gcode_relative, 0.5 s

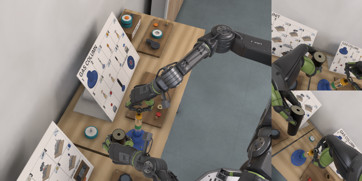R 523 162 222, 1 -1 -100, 89 46 0, 10, tips 18 29 107, 18 64 108, 7 44 65, -10 41 58, -22 41 53. L 524 319 237, 49 -69 -53, -82 -57 -1, 39, tips 15 -18 124, 23 -71 125, 6 -74 125, -10 -43 56, -22 -42 51. Base. Camera 153 937 1427, 28 -56 -78, -87 -49 4

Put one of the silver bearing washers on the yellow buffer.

T1 G91 G1 X0.1 Y0.2 Z-19.2 A0.0 B0.0 C0.0 S0.0
T2 G91 G1 X0.0 Y0.0 Z0.0 A0.0 B0.0 C0.0 S24.6
